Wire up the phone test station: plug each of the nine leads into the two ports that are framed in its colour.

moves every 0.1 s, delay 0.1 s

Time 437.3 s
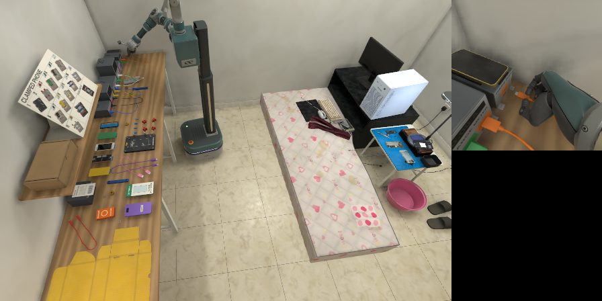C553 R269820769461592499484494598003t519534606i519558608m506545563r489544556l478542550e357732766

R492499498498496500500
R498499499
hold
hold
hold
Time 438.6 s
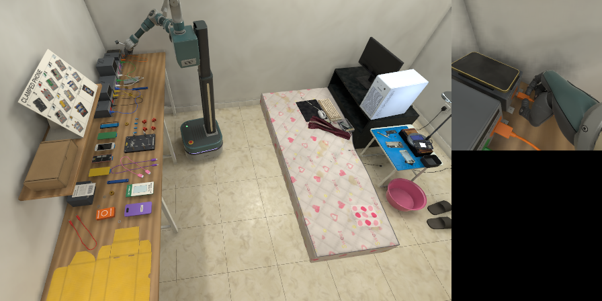C553 R264821768460591497483496598003t519534606i519558609m506545563r489544556l478542550e354733763

Rt502510495i501491495l500500501
Rt502511494i501489494
Rt503513493i502487493
Rt503515491i503486491
Rt503518489i504483489
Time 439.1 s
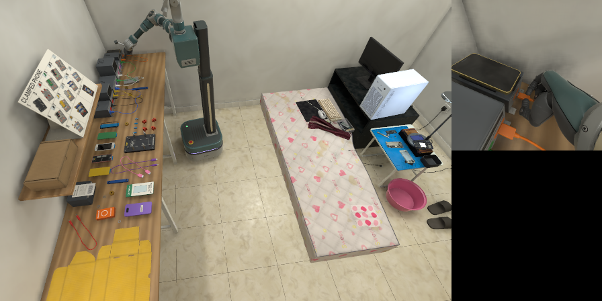C553 R263821768460592498485496599003t519534606i518558609m506545563r489544556l478542551e354733763

hold
Rt503520488i504481488
hold
hold
R497498498500501501500t504526482i506475481r500499500
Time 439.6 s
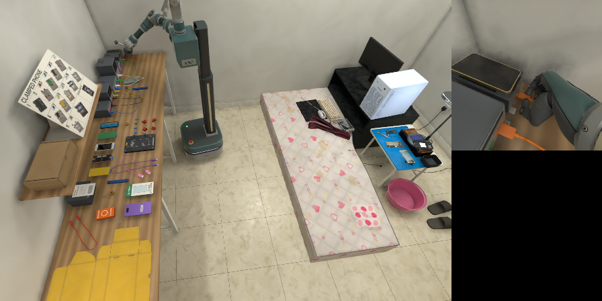C553 R263821768460592498485496599003t519534606i518558609m506545563r489544556l478542551e354733763

R495498498500502501500t504528480i507474479
R494498497500503500500t505528479i507473478
R493497496500503500500t505528479
R493497496
hold
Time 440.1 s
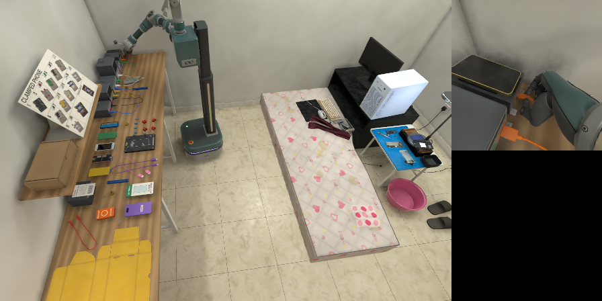C553 R263820768460592500490495599002t517536606i518559610m506545563r490543556l478542551e352734761

hold
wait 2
Ri507472476
hold
hold
R500499498t503515492i503483490
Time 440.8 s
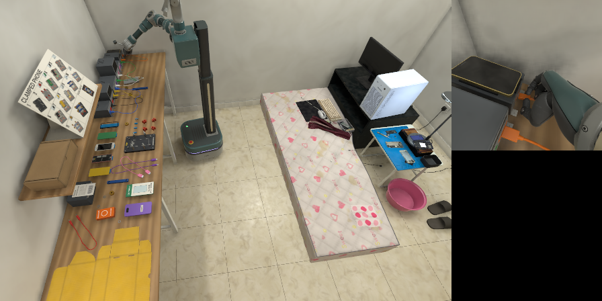C553 R262820768460591500490496599001t518537605i518559610m506545563r490543556l478542551e351734761

R504499501t500499500i500499500
Rt499498500i499501500
R504499500t499498500i499502500
R507499500501500499500t499498500i499503500
R510499501502500497500t500497500i500503499
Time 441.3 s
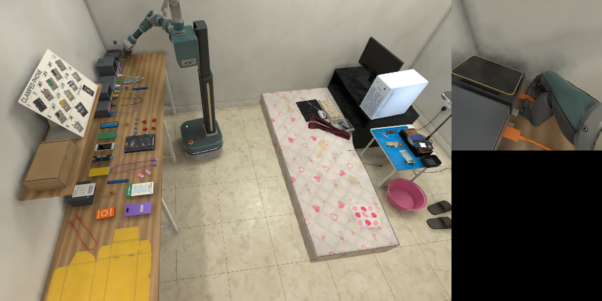C553 R262821768459591500489496599004t518534605i518560610m506545563r490543556l478542551e352733762

R512499501503499496500t500496500i500503499
R511500499503499496500t500498500i500503499m500500501r500500501l500500501
R508500499t500500501i500501499m500499505r500499502l501498503
Rm500498507r500498506l501497504
Ri500499499m500498508r500499504l501499503
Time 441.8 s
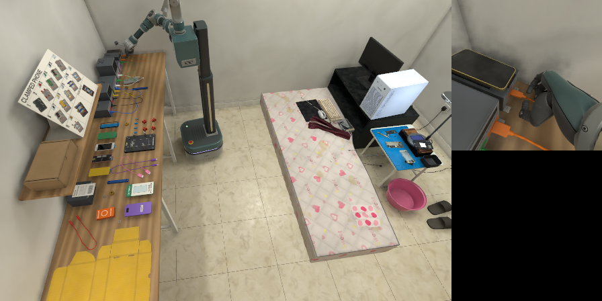C553 R267821768464593503488492599009t517531606i518564609m506545566r490542558l478541553e354733763

Ri500499499m500500506l500500502
Rm500500504r501498503l500500502
Rr501498504
Rm500500502r500499505l501499504
R501499500499500497500t500503499i500496499m499500500r500501502l501500503e496497497
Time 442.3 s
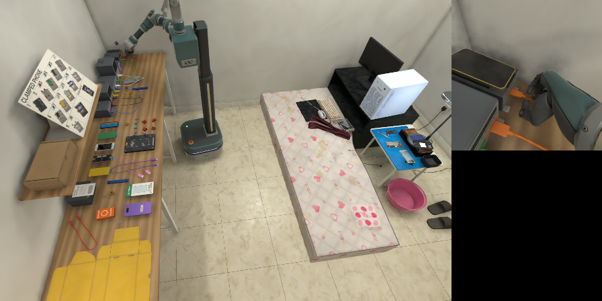C553 R267821768464593503488493599007t517532606i518563608m507543573r491539564l478539557e354733763

R500499500498500495500t500501500i500498500m500500501r500501501
R499499499497500494500t501504498i501496498m500500499
R499500499498500494500t500500501i500500501m500500501
R500499499499500496500
Ri500501501
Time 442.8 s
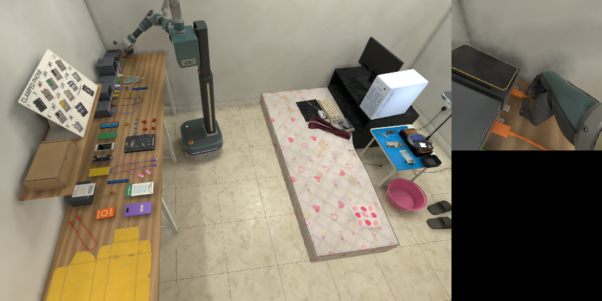C553 R267821768473596500488497599003t518534606i518560608m506543574r490540566l479539559e351732761

Rt500499500
Rt500502500i500497500
Rt500505500i500495500
Ri500495500
Ri501494500
Ri501494500
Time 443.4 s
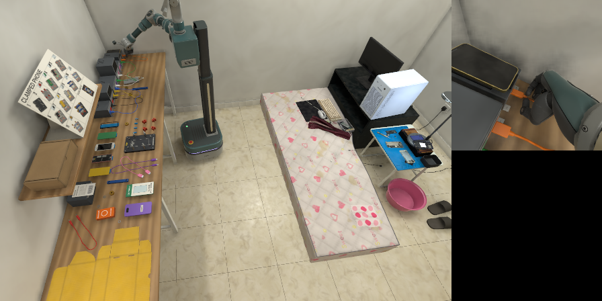C553 R267821768473596500488497599000t518538607i519556608m506543575r490540566l479539559e351732761

Ri501495499
Rt500500498i500496498
Rt501504497i501494496m500500498r500500499l500500499
Ri501495497m500500497r500500498l500500498
Rr500500497
